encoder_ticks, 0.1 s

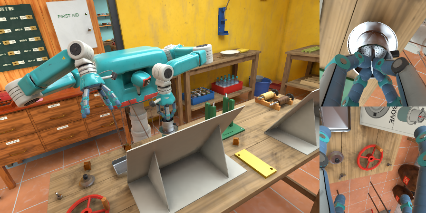R joints 72 69 -35 119 79 -101 99, 474 -280 1094, 47 0 -88, 69 -62 37, 126, tips 0 -73 123, 72 0 123, 0 72 123, -72 0 123. L joints 95 25 -77 86 -84 87 -32, 440 0 946, 0 1 -100, -37 -93 0, 2, tips 0 7 122, 11 0 120, 0 -8 123, -8 0 122. Torso joints 409. Base. Camera 1095 -339 1358, -82 38 -43, 47 88 -11
2863,2827,1648,3399,2949,893,3173,126,0,-73,123,72,0,123,0,72,123,-72,0,123,3133,2327,1175,3021,1087,3042,1685,2,0,7,122,11,0,120,0,-8,123,-8,0,122,409,0,0,2048

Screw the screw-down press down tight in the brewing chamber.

2863,2827,1648,3399,2949,893,3172,126,0,-73,123,72,0,123,0,72,123,-72,0,123,3125,2325,1183,3019,1081,3049,1405,0,-1,-6,114,-1,0,113,-3,14,108,12,0,108,409,0,0,2048
